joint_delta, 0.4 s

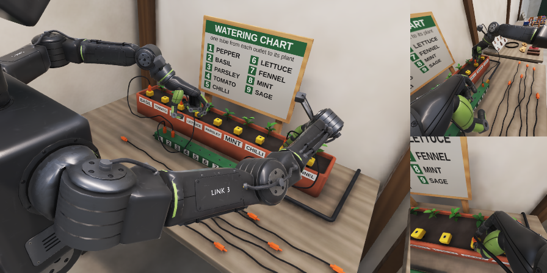R joints 70 24 -27 33 62 -65 10, 716 -282 149, -1 56 -83, 98 -15 -11, 1, tips 10 34 124, 18 54 126, 7 45 63, -10 43 56, -22 42 51. L joints 92 32 -89 95 96 -46 31, 496 -30 230, -25 -37 -90, -78 62 -4, 26, tips 16 -18 106, 16 -75 108, 6 -43 74, -10 -40 66, -21 -39 59. Torso joints 414. Base. Camera -97 -470 664, 70 45 -56, 58 -81 8

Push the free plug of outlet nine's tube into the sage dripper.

R483499503497501513490499t508530488i504471485m500500500r500500500l500500500 L499498500496502499497501t500500501i501499500m500500500r500500500l500500499 B500500500
